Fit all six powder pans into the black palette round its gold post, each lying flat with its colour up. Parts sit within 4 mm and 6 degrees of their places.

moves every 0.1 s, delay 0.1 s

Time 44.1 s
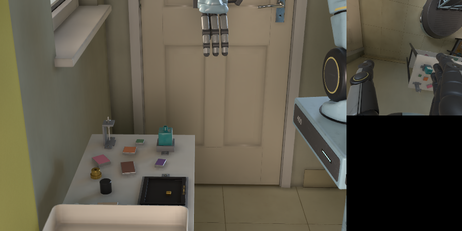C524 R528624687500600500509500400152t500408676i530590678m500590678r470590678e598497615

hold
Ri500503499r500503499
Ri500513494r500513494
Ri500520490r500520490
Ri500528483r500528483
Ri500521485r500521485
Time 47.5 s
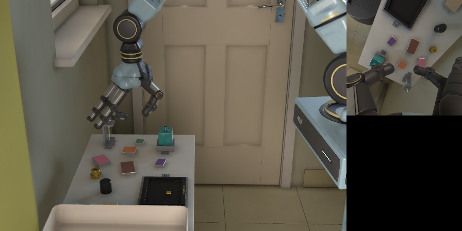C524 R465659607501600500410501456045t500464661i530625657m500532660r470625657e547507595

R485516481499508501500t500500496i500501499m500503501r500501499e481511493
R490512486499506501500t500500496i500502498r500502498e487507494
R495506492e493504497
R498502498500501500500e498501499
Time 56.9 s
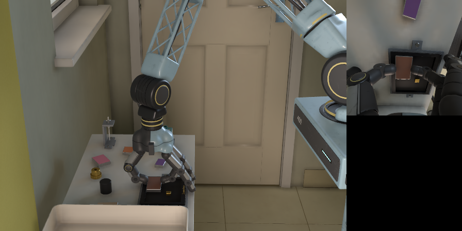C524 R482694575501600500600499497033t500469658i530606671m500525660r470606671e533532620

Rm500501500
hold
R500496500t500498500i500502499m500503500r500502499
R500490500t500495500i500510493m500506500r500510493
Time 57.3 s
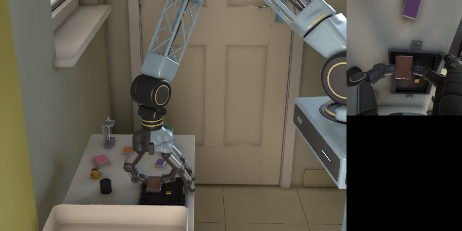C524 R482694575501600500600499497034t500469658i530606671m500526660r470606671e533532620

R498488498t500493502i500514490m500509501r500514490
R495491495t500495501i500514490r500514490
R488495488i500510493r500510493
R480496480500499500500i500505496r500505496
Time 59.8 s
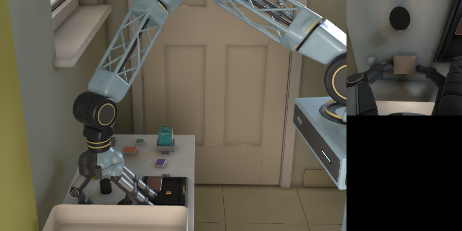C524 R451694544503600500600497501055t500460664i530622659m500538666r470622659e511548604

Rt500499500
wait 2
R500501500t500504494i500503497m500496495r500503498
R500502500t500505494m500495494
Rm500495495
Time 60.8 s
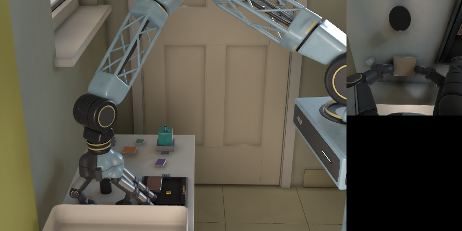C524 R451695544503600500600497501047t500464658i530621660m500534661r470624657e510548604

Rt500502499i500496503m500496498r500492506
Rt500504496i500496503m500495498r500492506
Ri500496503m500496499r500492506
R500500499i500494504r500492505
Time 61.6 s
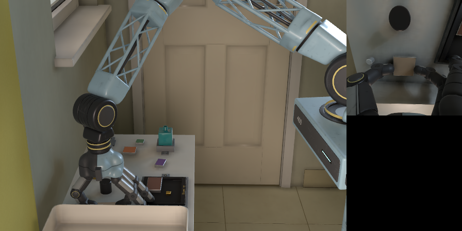C524 R451695544504600500600496502046t500464658i530614666m500533660r470607670e510548604

R500489500
R500491500
R501494501
R508496503
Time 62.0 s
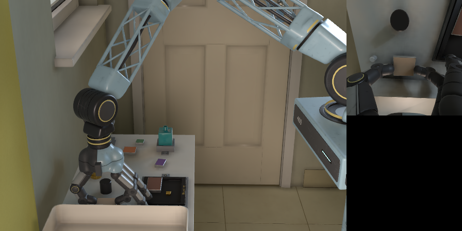C524 R451691544503600500600497501046t500464658i530608670m500533660r470606670e512546604

R518497507
R534498515500502500500
R548499520e524477514
R556499524500502500500
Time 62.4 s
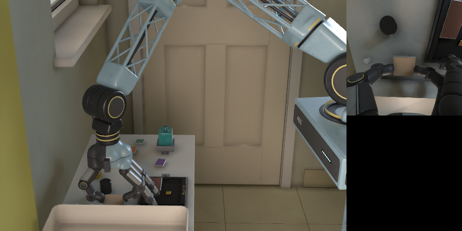C524 R458690547503600500600497500046t500464658i530608670m500533660r470606670e516541606

R555500523499503499500
R542500517
R526501510500501499500
R511501505
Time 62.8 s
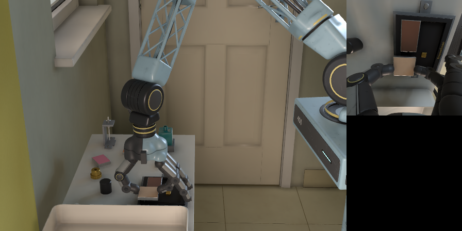C524 R480690556502600500600498496046t500464658i530608670m500533660r470606670e527530611

R504501501
hold
hold
hold
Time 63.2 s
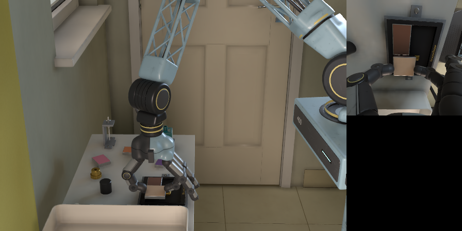C524 R483690558503600500600497496046t500464658i530608670m500533660r470606670e528529611

hold
hold
R499501500
R499503499
R500504499
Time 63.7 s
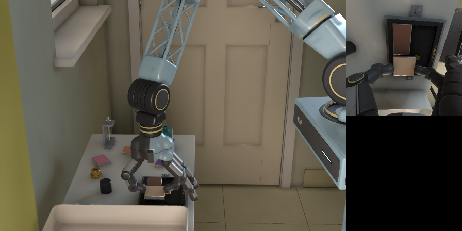C524 R482691558503600500600497496046t500464658i530608670m500533660r470606670e528530611

R500504500
R500504500
R500505500
R500504500
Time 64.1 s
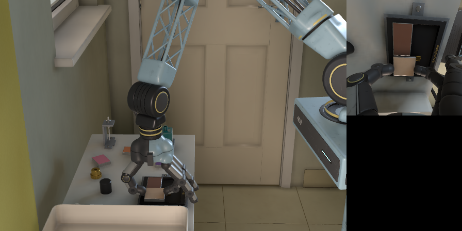C524 R482693557503600500600497496046t500464658i530608670m500533660r470606670e526531610

hold
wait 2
Rt500501500m500498500
Rt500499500m500499500
Rm500501500
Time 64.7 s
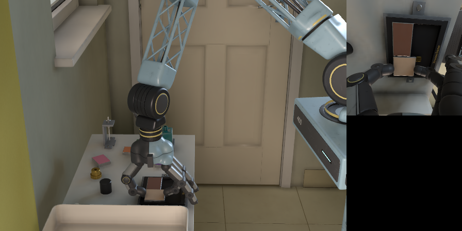C524 R482693557503600500600497496046t500464658i530608670m500533661r470606670e526531610

R499498500t500499502
R499493500t500499502i500505496m500503501r500506496
R499488501t500500501i500511492r500512492
R497486505500503500500i500513490r500514490
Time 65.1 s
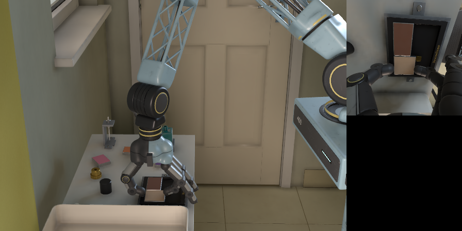C524 R482692557503600500600497496048t500463660i530609669m500534661r470607670e526531610

R491487512500506500500t500500499i500511492r500512492
R481490523500512500500i500507495r500508494
R473493534500517500500t500499500i500504497
R465496544500522500500e505510522
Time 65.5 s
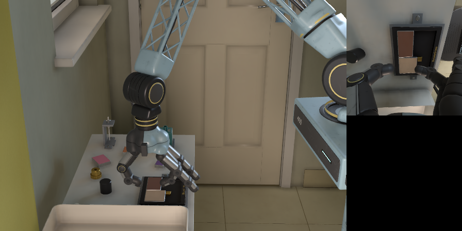C524 R478687562503600500599497487050t500463659i530623658m500536662r470623659e530528613

R461498549500524500500
R459500552500526500500
R459501552500526500500
R459501551500526501500r500500499
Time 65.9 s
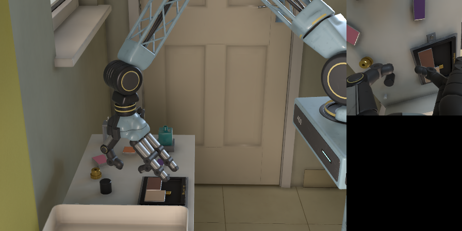C524 R462686582503600498589496454050t500462660i530624658m500536662r470624657e532534622

R460503551501525501500
R463504546501523501500r500501499
R468506539501520501500
R478507528501514501500
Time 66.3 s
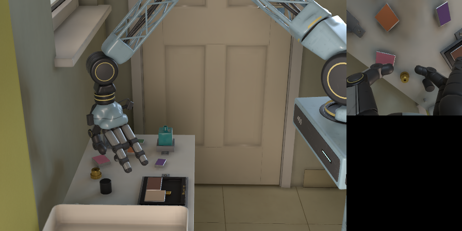C524 R445687603503600497566496425050t500462660i530624657m500536662r470624657e529542627

R487508517501508501500
R494505507
hold
R500500499500500500500
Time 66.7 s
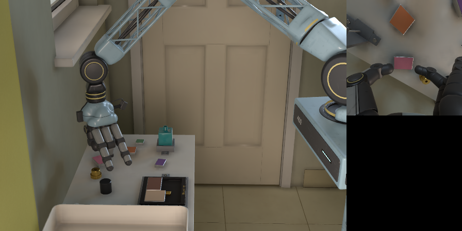C524 R438690612502600497554497416050t500462660i530624657m500536662r470625657e526547628

hold
R500500500
hold
hold
R499503500t500499502m500503504
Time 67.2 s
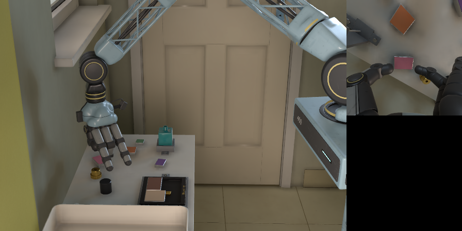C524 R438690612502600497554497416050t500462660i530624657m500536662r470625657e526547628

R499506500500501500500
R499509500t500499502
R500509500m500500501
R500508500
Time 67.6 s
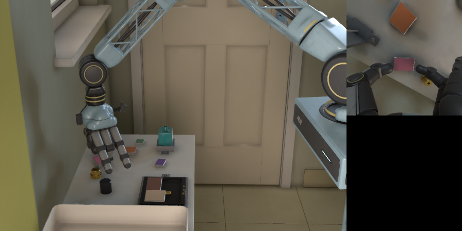C524 R438693612502600497553497416055t500461662i530624657m500539665r470625657e525548628

R500505500
R500503500t500499501
hold
hold
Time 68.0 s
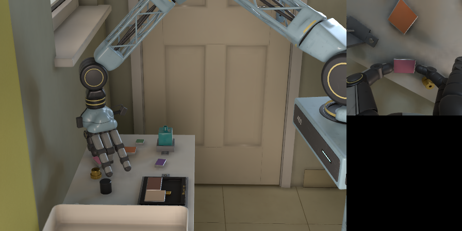C524 R438695612502600497554497416055t500460663i530624657m500538666r470625657e524550628

hold
R500500499t500504494m500496495
R500501500t500505494m500495494
R500502500m500495495
R500502500m500496498
Rt500500501m500499500
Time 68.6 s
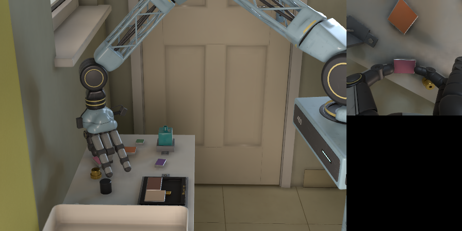C524 R438695612502600497554497416046t500464658i530624657m500534660r470625657e524550628

Rt500498505i500499501m500497499r500497502
Rt500499505i500495504m500496499r500493506
Rt500500502i500493506m500495498r500493506
Rt500502499i500493506m500495499r500492506
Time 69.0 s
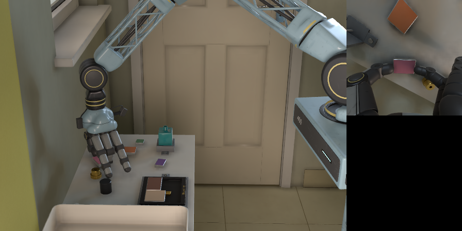C524 R438695612502600497554497416047t500463661i530623659m500533660r470622659e524550628

Ri500492506r500492506
R500500500i500495503r500492506
R500499500r500492505e501501502
R500497500i500496503e502500502
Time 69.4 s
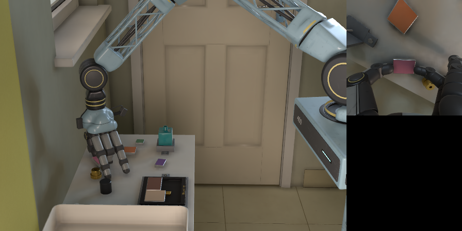C524 R438695612502600497554497416047t500463661i530613666m500533660r470612667e524550628

R500496500i500493504r500496502e502498501
R500492500t500503498r500498501e503495500
R501489499e504493500
R506486496500497500500e507489499
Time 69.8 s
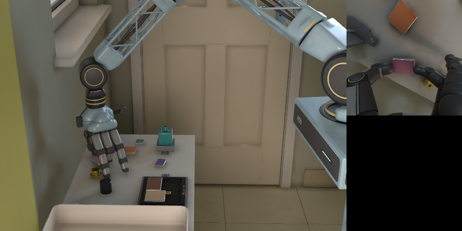C524 R438693612502600497554497416046t500463660i530606670m500532660r470606670e524549629

R512486492500494500500e510486499
R523488485500489500500e514482499
R535492478500483500500e516479499
R544495471500478500500e518477498
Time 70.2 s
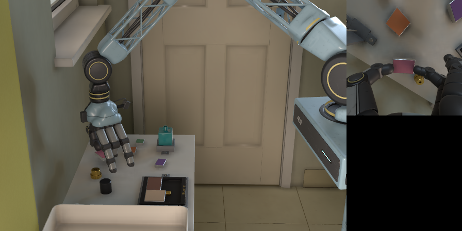C524 R443688609502600498561497421046t500463660i530605670m500532660r470606670e529544628

R550497468500475500500e518477497
R552499466500474499500e517479496
R553499465500474499500e515480495
R553500466500474499500
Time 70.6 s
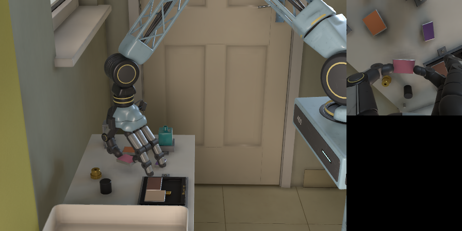C524 R463687596502600499585498447046t500463659i530605670m500532660r470606670e536533627

R551500467499475499500
R547502469499477499500
R540503473499480499500
R529504481500486499500
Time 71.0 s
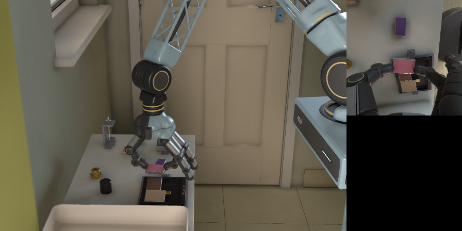C524 R485687582502600500598498481046t500463659i530606670m500532660r470606670e541525622

R517506489500491499500
R507507495
R503507498
R501504500
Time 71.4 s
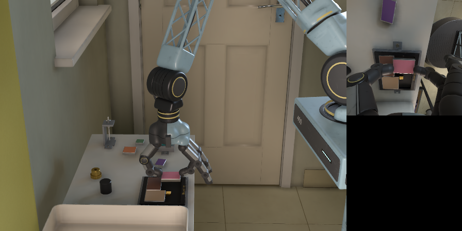C524 R494689576503600500600497496046t500463659i530606670m500532660r470606670e540524619

hold
hold
hold
R499500500
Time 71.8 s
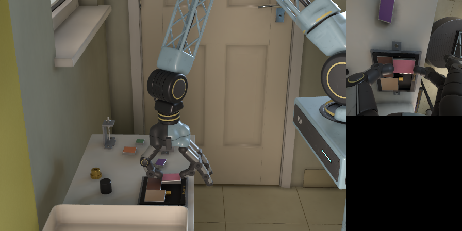C524 R494690576503600500600497496046t500463659i530606670m500532660r470606670e539525620

hold
hold
hold
R500501499500499501500
R500502499500499502500
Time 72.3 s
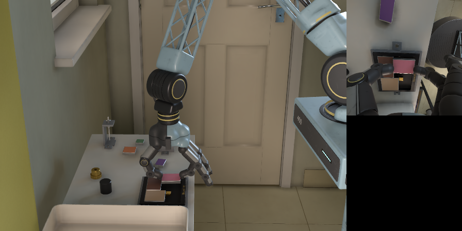C524 R494691576503600500600497496046t500463659i530606670m500532660r470606670e539525620

R501503499
R500503499500500501500
R500504500
R500504500
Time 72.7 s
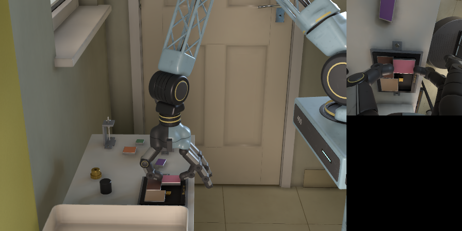C524 R494692576501600500600499497046t500463659i530606670m500532661r470606670e538525619

R501503501
R501501502
hold
hold
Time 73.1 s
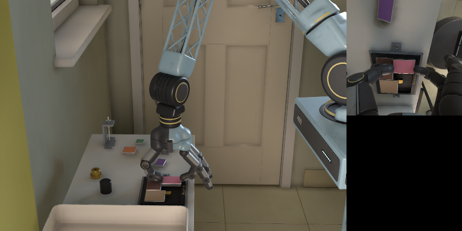C524 R494693576501600500600499497046t500463659i530606670m500532661r470606670e538525618

hold
Rt500501499m500498499
Rt500499500m500499500
Rm500501500
R500498500t500499502
R500493500t500498503i500504497m500504501r500504497
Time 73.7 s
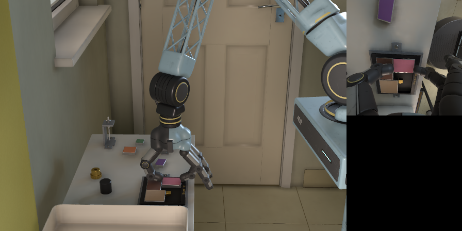C524 R494693576501600500600499497046t500463659i530606670m500532661r470606670e538525619

R499489501t500499501i500511493r500511493
R498491507500502500500t500500499i500514490m500502501r500513492
R495496517500503500500i500513491r500511492
R491498534500506499500r500508493e513506523
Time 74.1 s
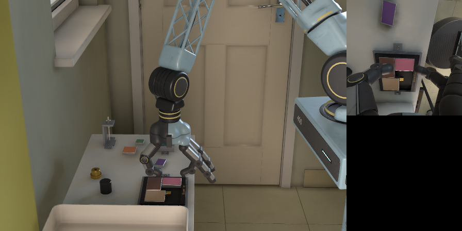C524 R493689578501600500600499495051t500462660i530617663m500536661r470618663e541523619

R487499548500509499500i500505496e517510530
R485500555499511499500r500506495
R485501553500511499500i500502498
R489501540500508499500r500504497
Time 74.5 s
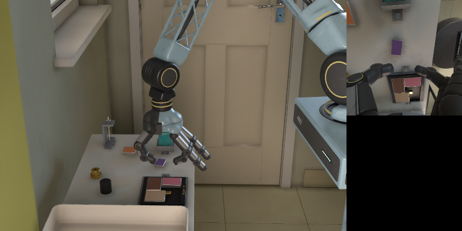C524 R488689598502600499598497482050t500462660i530623658m500536662r470620661e547527630

R493502525500505500500r500503497
R497501511
hold
R500500500501500500500
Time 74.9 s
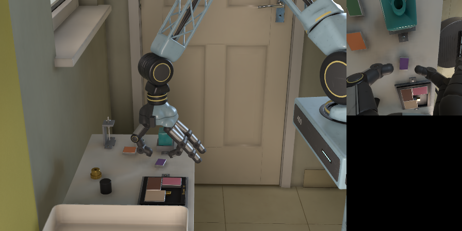C524 R485690607503600499597497476050t500462660i530625657m500536662r470624658e550530636

hold
hold
R500500499
hold
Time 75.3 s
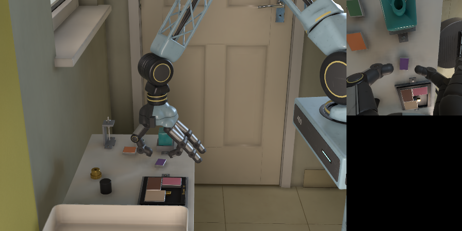C524 R485690608503600499597497475050t500462660i530625657m500536662r470624657e550530636

hold
R500503498t500502498m500498498
R500507497t500505498m500495498
R500511497m500495499
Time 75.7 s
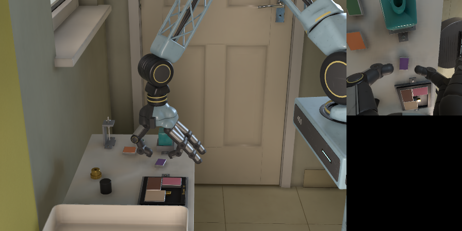C524 R485691607503600499597497476048t500463659i530625657m500535661r470625657e549530635

R500513498m500495500
R500511499t500502500m500495500
R500507500t500503500
R500503500m500499499
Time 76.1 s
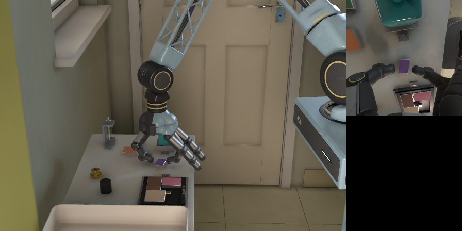C524 R485695606503600499597497476038t500467658i530625657m500528660r470625657e546533635

Rt500504500i500495504m500497499r500495504
Rt500502500i500500501m500499500r500501500
Rt500501500i500500501m500498500r500500501
Ri500502498m500500501r500503498
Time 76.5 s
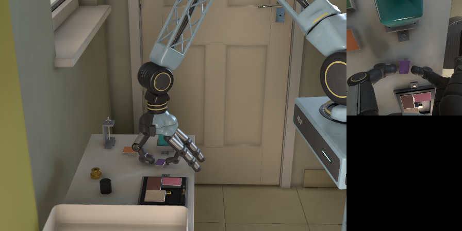C524 R485696606503600499597497476033t500470658i530623658m500526659r470623658e545533635

Rt500504500m500496501
Rt500505500
Rm500495500
Rt500504500m500495500
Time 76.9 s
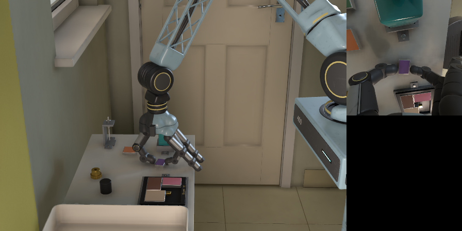C524 R485696606503600499597497476027t500473658i530619662m500523660r470625657e545533635

Rt500503500m500495500
Rt500503500m500495500
Rt500500499i500505496m500498499r500499501
Rt500501498i500502499m500496497r500496504
R500500500i500498501r500493506
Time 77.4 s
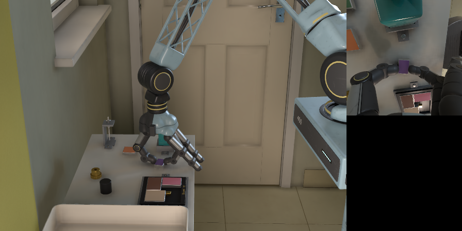C524 R485696606503600499597497476021t500475658i530619662m500520661r470625657e545533635

R500499500t500503499i500495504m500496499r500492506
R500498500i500493505r500494505
R500496500i500492506r500493505
R500492500m500496498r500493505
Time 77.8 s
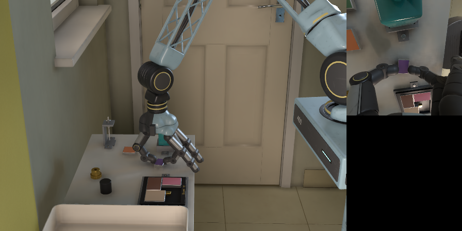C524 R485695606503600499597497476020t500475658i530616664m500518660r470617664e546533635

R500489499i500494504m500495498r500496503
R501489495i500497502r500496502
R503491489500499500500
R507494478500497500500i500498501r500498501
